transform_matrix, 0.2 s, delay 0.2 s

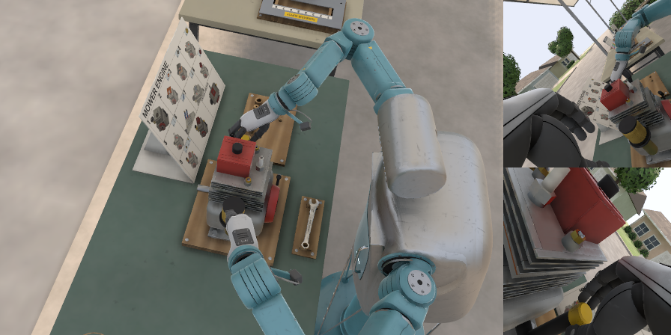R 511 -203 947, 20 -4 -98, 87 47 16, 33, tips 16 22 125, 21 70 125, 4 71 126. L 479 211 1128, 12 -32 -94, -35 87 -34, 41, tips 15 -19 125, 21 -74 126, 4 -74 125. Base. Camera 459 779 2169, 1 -59 -81, -99 -14 9
right matrix: -0.456 0.866 0.203 0.511 0.881 0.472 -0.037 -0.203 -0.128 0.162 -0.979 0.947; gripper: 0.033; thumb: 0.016 0.022 0.125; index: 0.021 0.070 0.125; middle: 0.004 0.071 0.126
left matrix: -0.927 -0.352 0.125 0.479 -0.374 0.871 -0.319 0.211 0.004 -0.342 -0.940 1.128; gripper: 0.041; thumb: 0.015 -0.019 0.125; index: 0.021 -0.074 0.126; middle: 0.004 -0.074 0.125
base: 0.000 0.000 0.000

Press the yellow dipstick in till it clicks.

right matrix: -0.429 0.887 0.172 0.513 0.897 0.441 -0.036 -0.203 -0.108 0.139 -0.984 0.970; thumb: 0.016 0.023 0.125; index: 0.021 0.071 0.125
left gripper: 0.040; thumb: 0.015 -0.018 0.124; index: 0.021 -0.075 0.126
